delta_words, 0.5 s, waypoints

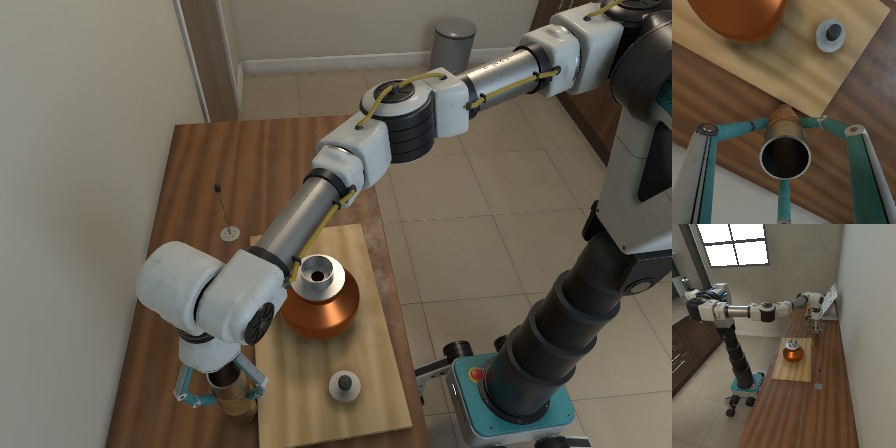R -165 709 270, 0 100 0, 14 0 -99, 50, tips 0 -31 199, 27 17 200, -28 16 199. Base. Camera 822, 0 76 65, 100 0 0

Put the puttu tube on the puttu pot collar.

R right 4 up 34 away 6 close 15t500520495i474483491m527485491
